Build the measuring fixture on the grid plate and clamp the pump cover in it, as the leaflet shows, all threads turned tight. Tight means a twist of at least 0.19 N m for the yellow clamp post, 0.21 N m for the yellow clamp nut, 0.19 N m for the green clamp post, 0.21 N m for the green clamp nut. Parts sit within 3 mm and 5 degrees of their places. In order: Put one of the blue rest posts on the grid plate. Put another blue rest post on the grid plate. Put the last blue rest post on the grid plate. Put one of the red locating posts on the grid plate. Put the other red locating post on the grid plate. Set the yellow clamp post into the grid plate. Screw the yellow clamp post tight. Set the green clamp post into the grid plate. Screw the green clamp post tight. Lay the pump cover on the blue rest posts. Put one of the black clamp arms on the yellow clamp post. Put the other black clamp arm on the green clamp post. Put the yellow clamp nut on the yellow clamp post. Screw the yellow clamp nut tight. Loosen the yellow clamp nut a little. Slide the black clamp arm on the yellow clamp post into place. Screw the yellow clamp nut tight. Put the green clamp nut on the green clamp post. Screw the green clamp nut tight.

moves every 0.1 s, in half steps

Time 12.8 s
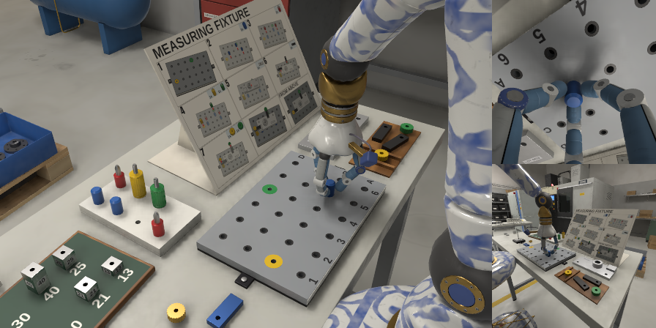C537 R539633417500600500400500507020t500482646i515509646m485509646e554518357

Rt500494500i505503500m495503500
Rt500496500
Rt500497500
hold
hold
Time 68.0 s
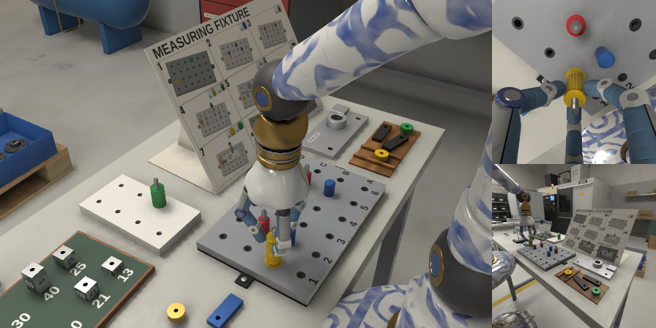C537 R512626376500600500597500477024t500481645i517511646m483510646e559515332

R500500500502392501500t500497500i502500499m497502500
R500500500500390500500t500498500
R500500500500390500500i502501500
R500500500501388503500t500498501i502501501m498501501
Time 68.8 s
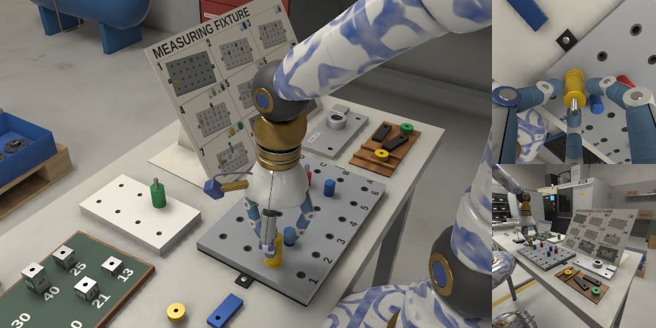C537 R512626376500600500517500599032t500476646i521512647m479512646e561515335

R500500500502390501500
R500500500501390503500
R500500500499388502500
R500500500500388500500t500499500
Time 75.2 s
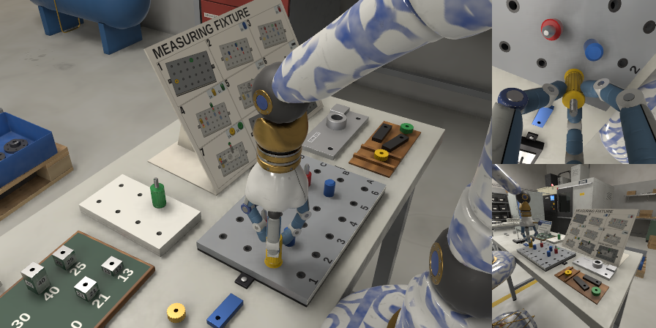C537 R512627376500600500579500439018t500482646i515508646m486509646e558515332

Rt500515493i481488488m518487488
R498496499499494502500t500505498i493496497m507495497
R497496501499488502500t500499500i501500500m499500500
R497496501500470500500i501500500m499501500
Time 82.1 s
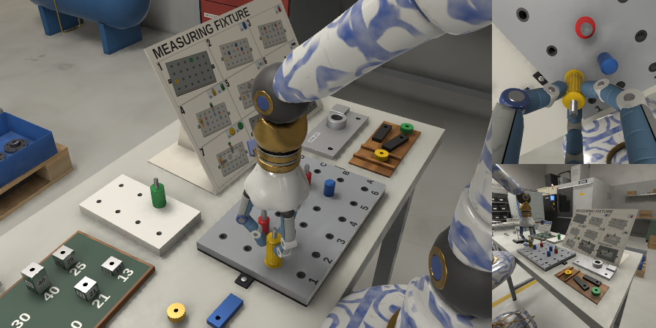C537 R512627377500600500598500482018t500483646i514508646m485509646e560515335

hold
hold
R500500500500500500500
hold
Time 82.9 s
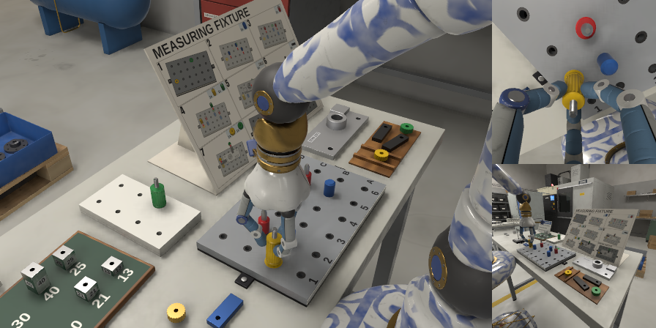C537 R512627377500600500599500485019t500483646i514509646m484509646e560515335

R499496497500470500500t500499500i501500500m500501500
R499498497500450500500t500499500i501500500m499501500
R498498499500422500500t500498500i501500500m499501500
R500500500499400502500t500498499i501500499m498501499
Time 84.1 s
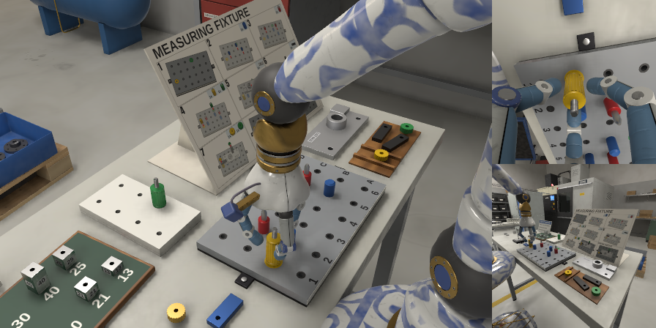C537 R512627376500600500463500593034t500475646i521512647m478513647e562514337

R500500500500386500500
R500500500500386500500
R500500500500386500500
R500500500501386503500
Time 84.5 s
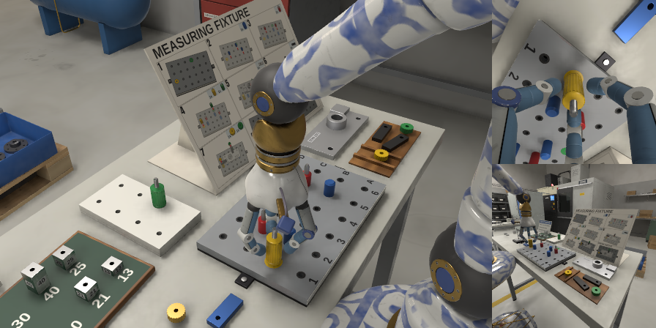C537 R512627376500600500406500534034t500475646i521513647m478513647e562514338

R500498500501388503500
R500498500502388501500
R500500500500386500500
R500500500500386500500
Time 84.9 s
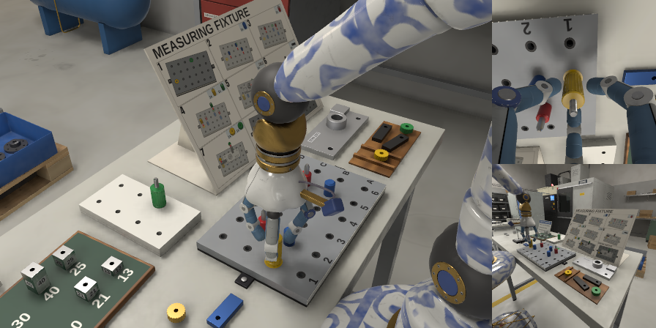C537 R512627376500600500412500453034t500475646i521513647m478513647e562514338

R500500500502386501500
R500500500502392501500
R502500501500412500500
R502500501500436500500
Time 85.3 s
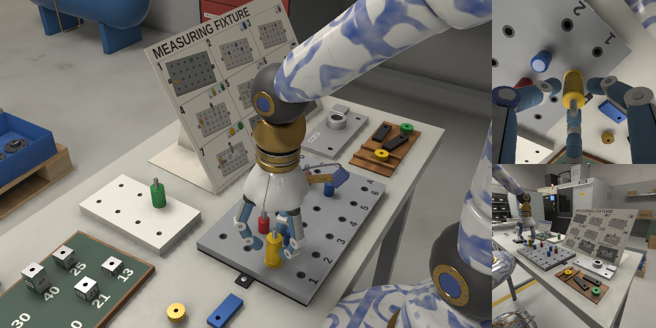C537 R512627376500600500463500407034t500475646i521513647m478513647e562514338

R500500500500464500500
hold
hold
hold
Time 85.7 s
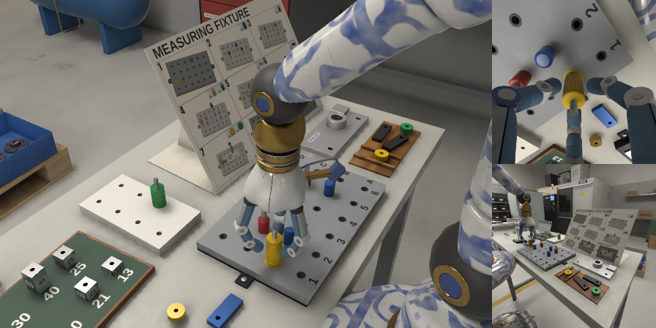C537 R512627376500600500473500404034t500475646i521513647m478513647e562514338

R500498500500504500500t500504500i496497500m505497500
R500498500500510500500
R500500500500520500500t500504501i495497500m505497500
R500500500500534500500t500504501i495497500m505497500
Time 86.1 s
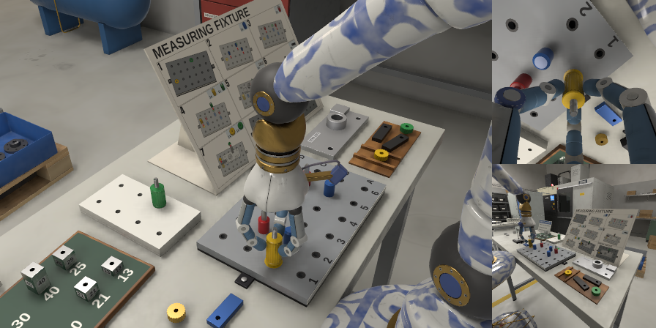C537 R512627376500600500463500407024t500479647i517510647m483510647e562514338

R500500500500556500500t500505500i495498500m505497500
R500500500500574500500t500502499i498499499m502498499
R500500500500590500500t500509495i489494494m511493493
R500500500498600499500t500517491i479489487m521487486
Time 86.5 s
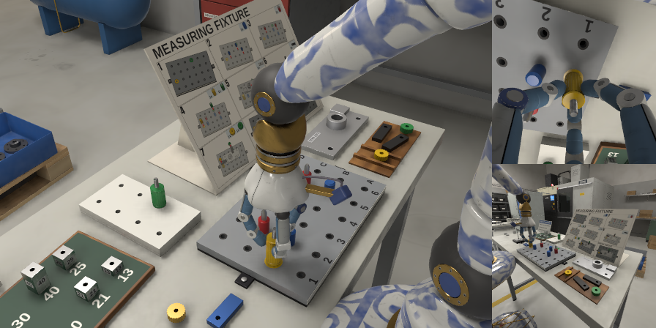C537 R512627376500600500418500443020t500482646i515508646m485509647e562514338

R500500500498604499500t500522488i473486482m526483481
R500498500498606499500
R500498500501608498500i475487483m525484482
R500498500501608498500t500520489
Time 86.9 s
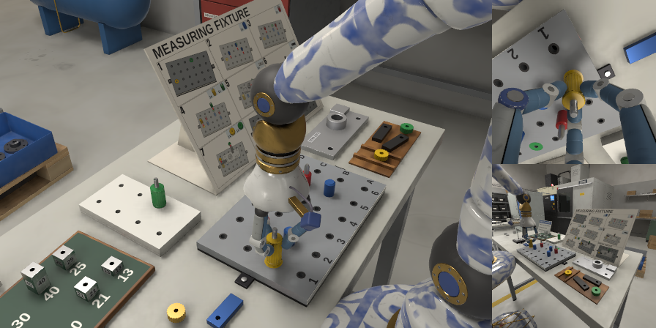C537 R512627377500600500400500507018t500483646i515508646m486509646e562514338

R500498500498606499500
R500498500498606499500e495500492
R501498498498608499500
R501498498500608500500
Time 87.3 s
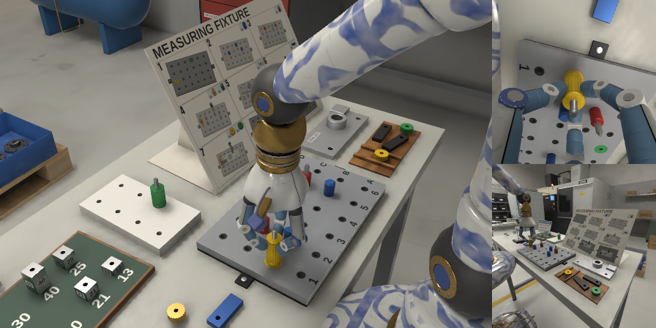C537 R512627377500600500443500582018t500483646i515508646m486509646e561514337

R501498498500606500500
R501498498498606499500
R500498500498608499500
R498496499498608499500
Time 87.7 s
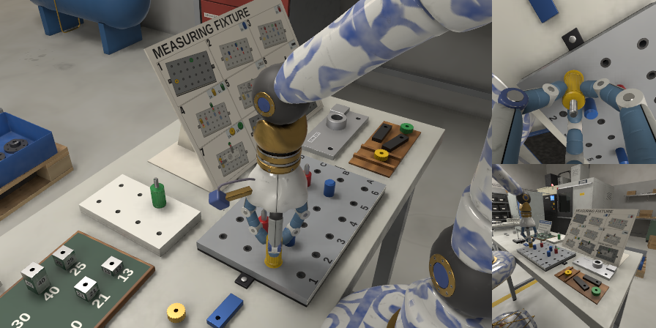C537 R512627377500600500517500598018t500483646i515508646m486509646e561514337

R499496497498608499500
R499498497498606499500i474487483m525483482
R498496499498608499500
R498496499498606499500
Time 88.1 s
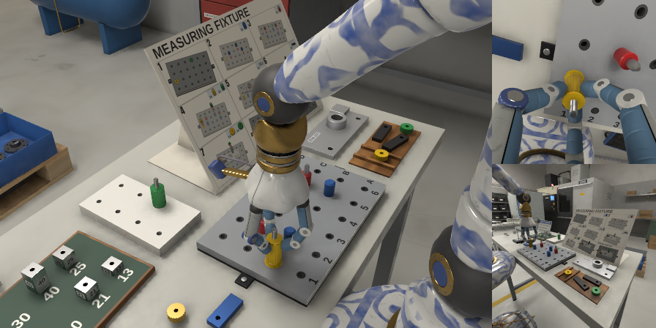C537 R512627377500600500582500557018t500483646i515508646m486509646e561515336

R498496499498606499500
R498496499498604499500
R498496499500586500500e493500489
R498496499500562500500
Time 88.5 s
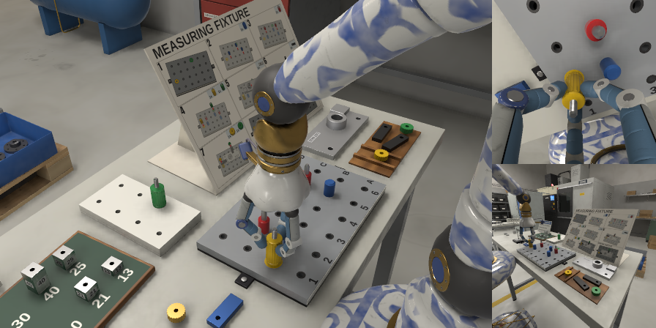C537 R512627377500600500600500493018t500483646i515508646m486509646e560514336

R498496499500534500500
Rm524482482
hold
hold
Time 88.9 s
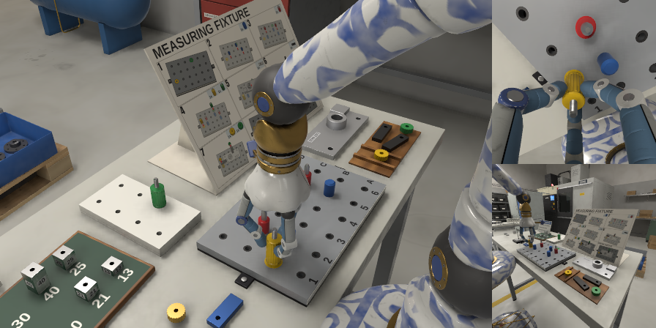C537 R512627377500600500599500483018t500483646i514508646m486509646e560514335

R498496499500494500500t500510495i486493492m513490492
R498496499500488500500t500501500i499500500m501500500
R498496499500472500500t500499500i501500500m500501500
R498498499499450502500t500499500i501500500m499501500
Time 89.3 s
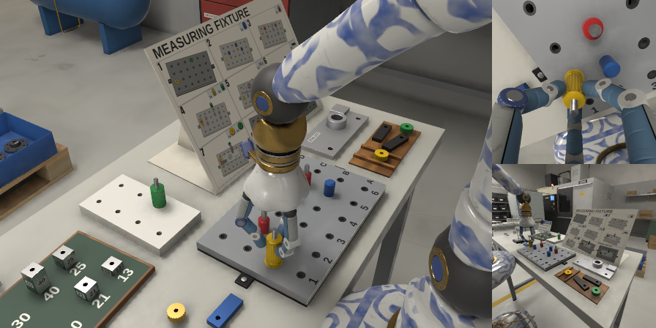C537 R512627376500600500600500498022t500481647i516510647m484510647e560514335

R500500500499422502500t500498499i501500499m499501499
R500500500502398501500t500497499i502500499m498501499
R500500500502388501500t500495500i504501499m495503499
R500500500501388503500i504502500m496502500
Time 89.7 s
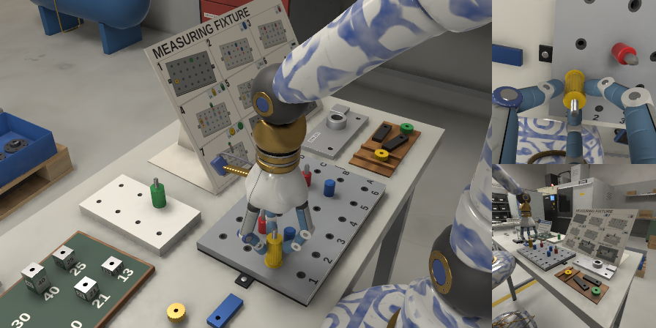C537 R512627376500600500576500565029t500477646i519511646m481512646e561514336

R500500500499386502500
R500500500500386500500
R500500500502388501500
R500500500501388503500
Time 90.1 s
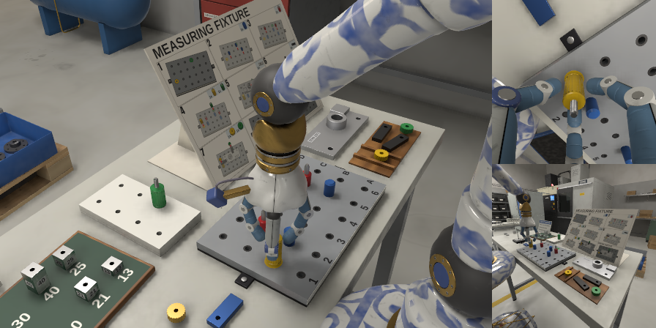C537 R512627377500600500513500599033t500476646i521512646m479513646e561514337

R500498500502386501500
R500500500500386500500
R500500500500386500500
R502500501500386500500
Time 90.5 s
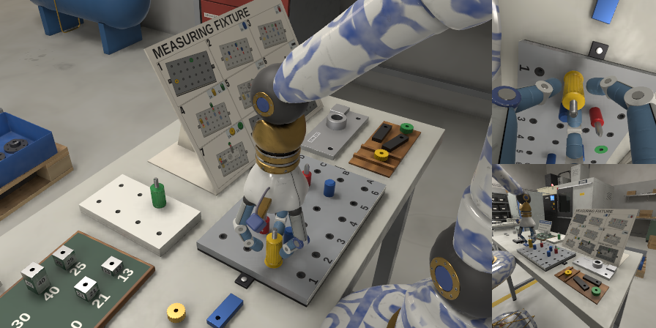C537 R512627376500600500428500569033t500476646i521512646m479513646e561514338

R502498501501386503500
R500500500501386503500
R500500500502386501500
R500500500500388500500
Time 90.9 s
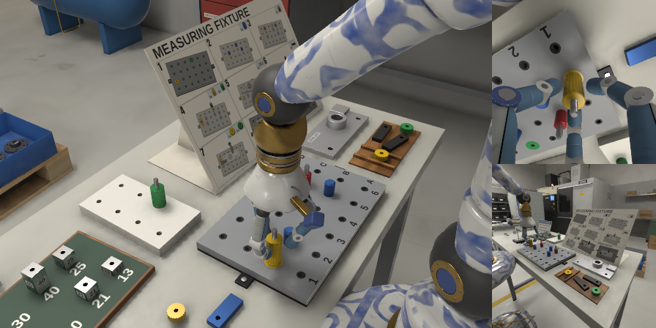C537 R512627376500600500400500503033t500476646i521512646m479513646e562514338

R500500500500388500500
R500500500502386501500
R500498500502386501500
R500498500499390502500
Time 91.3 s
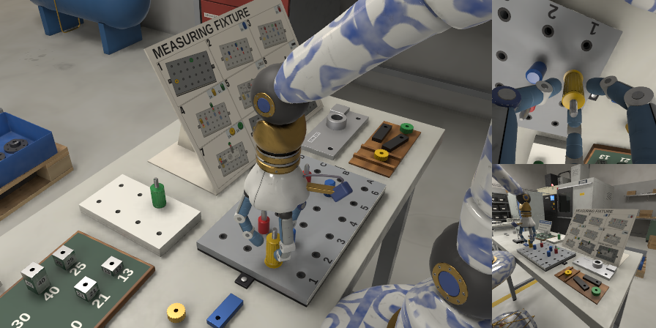C537 R512627376500600500438500421033t500476646i521512646m479513646e562514338

R500500500499410502500
R500500500502438501500
R500500500502466501500
R500500500500488500500
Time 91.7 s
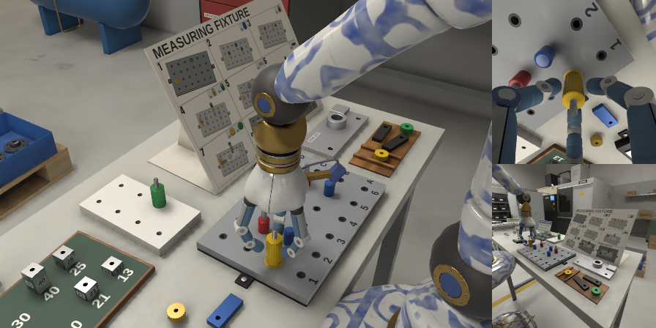C537 R512627376500600500473500404033t500476646i521512646m479513646e562514338

hold
hold
R500498500500504500500t500504500i496498500m504497500
R500500500500510500500
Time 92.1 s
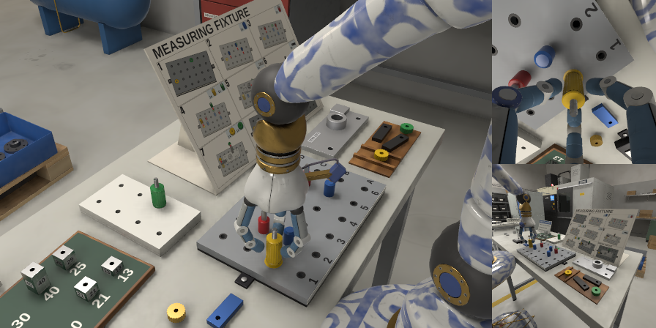C537 R512627376500600500472500404029t500478646i520511646m481512646e562514338

R500500500500520500500t500504500
R500500500500534500500t500504500i496498500m504497500
R500498500500554500500t500504500i496498500m504498500
R500500500500574500500t500499500i496498500m504497500
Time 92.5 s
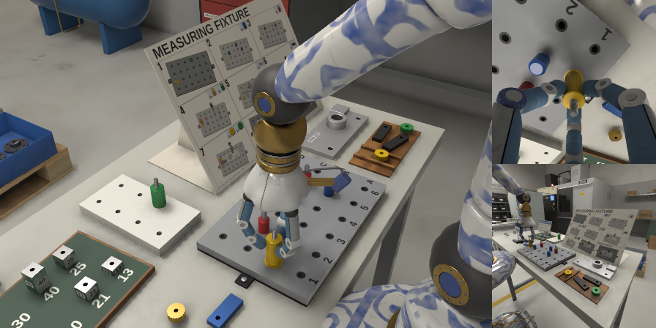C537 R512627376499600500443500418022t500481647i516509647m484510647e562514338

R500500500499590497500t500504499i496497498m505497498
R500500500499602497500t500512494i486492492m514491491
R500500500498606499500t500520490i477488485m523485484
R502500501500606500500t500521488i475487483m525484482
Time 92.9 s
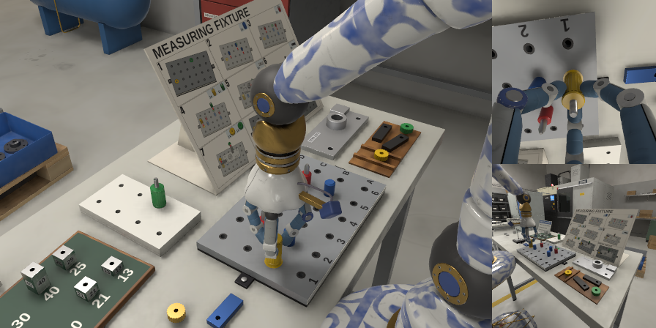C537 R512627376500600500405500468019t500482646i515508646m486509646e562514339

R500498500500608500500t500520489m524484483
R500498500498608499500
R500498500498606499500
R500498500499606497500m524483483e495502492
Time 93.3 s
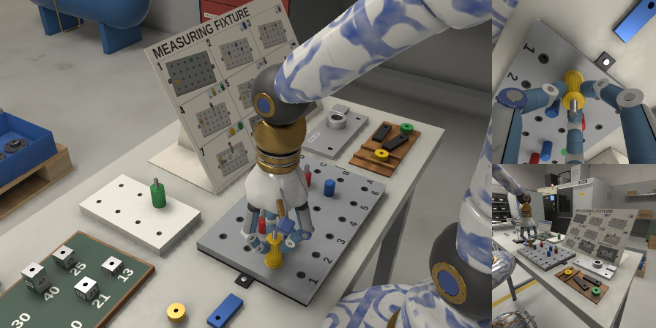C537 R512627377500600500415500553018t500482646i514508646m486509646e562514338

R501498498499608497500
R501498498500608500500
R501498498500608500500
R501498498498608499500
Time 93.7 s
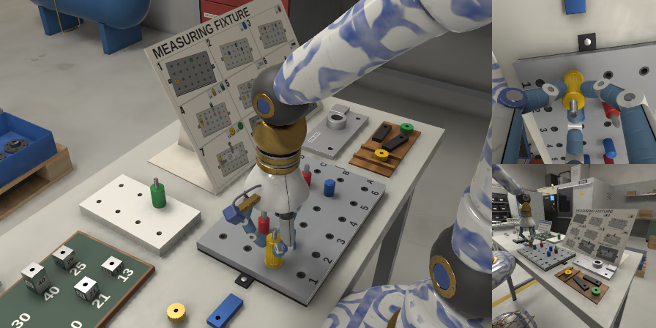C537 R512628377500600501478499597018t500483646i514508646m486509646e561515337

R500498500498606499500
R501498498498608499500
R499498497498608499500
R499498497498606499500i476488484m523482482
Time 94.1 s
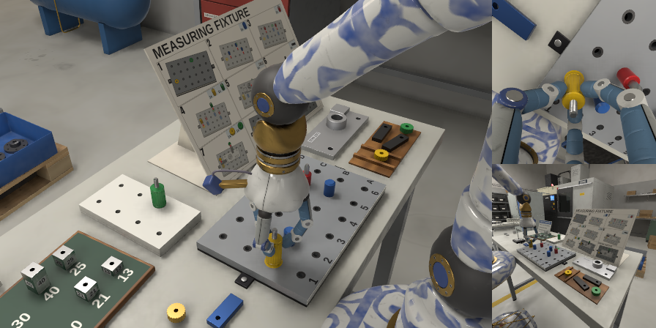C537 R512628377500600500545500589018t500483646i515508646m486509646e561515337

R499498497500606500500
R499496497500608500500
R499496497498608499500
R498498499498602499500
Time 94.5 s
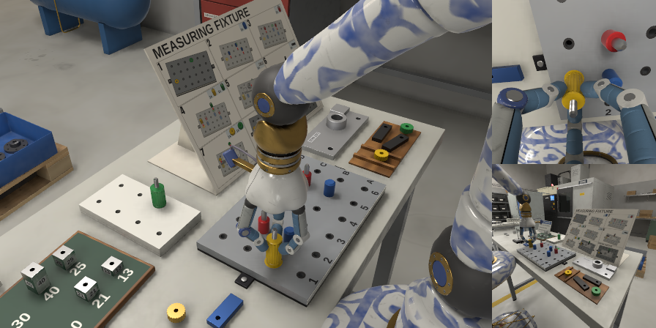C537 R512628377500600500597500522018t500483646i514508646m486509646e561515336

R498496499498584499500
R498496499500562500500
R498496499500536500500
hold
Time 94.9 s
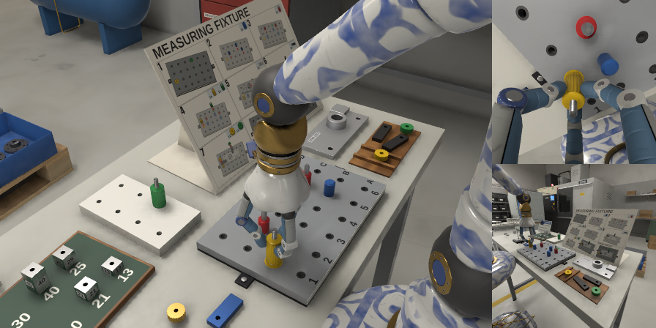C537 R512628377500600500599500484018t500482646i514508646m486509646e561515336

hold
hold
R498496499499494502500t500510495i487494493m512490492
R498496499499486502500t500500499i499500500m501500500
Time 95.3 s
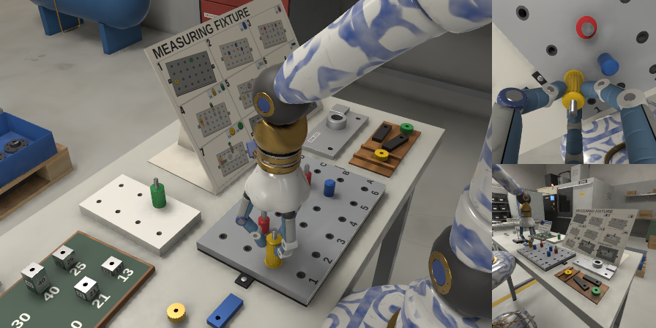C537 R512628377500600500599500485018t500482646i514508646m486509646e561515336

R498496499500470500500t500499500i501500500m499500500
R498498499502450501500t500499500i501500500m499501500
R498500499502422501500t500498500i501500499m499501499
R500500500501400503500t500497500i502500499m499501499
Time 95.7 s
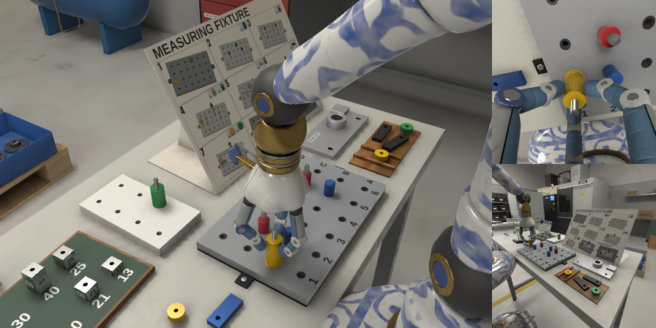C537 R512627376500600500595500530024t500480646i517511646m483510646e561515336

R500500500499388502500t500497500i503500499m498502499
R500500500500386500500t500499500i502500500
R500500500502386501500t500499500i502501500m497502500
R500500500502386501500i502501501
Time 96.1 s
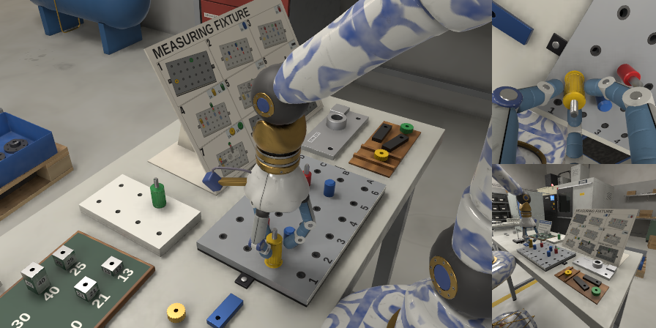C537 R512627376500600500543500590029t500478646i519511646m481512646e561515337

R500500500502386501500t500498501m498500501
R500500500500386500500i501501501
R500500500499386502500
R500498500499386502500
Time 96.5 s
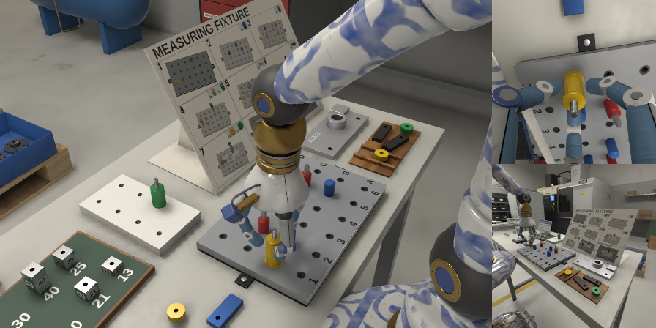C537 R512627376500600500461500592032t500476647i521512647m479512647e562515338

R500498500502386501500
R500500500502386501500
R500500500500386500500
R502500501500386500500
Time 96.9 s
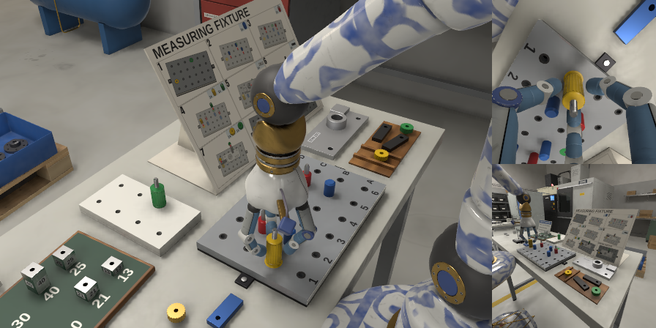C537 R512627376500600500406500533032t500476647i521512647m479512647e562514338

R500500500501388503500
R500500500501386503500
R500500500500386500500
R500500500500386500500
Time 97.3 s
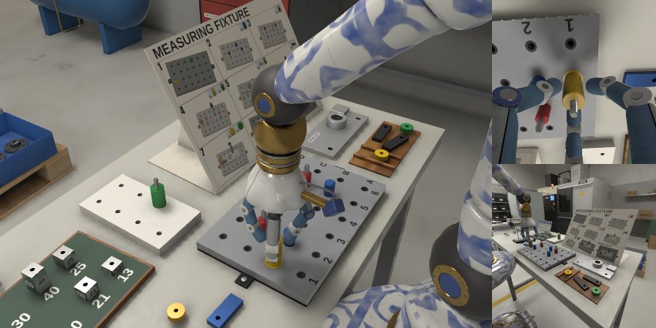C537 R512627376500600500412500452032t500476647i521512647m479512647e562514339

R500500500502388501500
R500498500502392501500
R500498500502410501500
R500500500500436500500
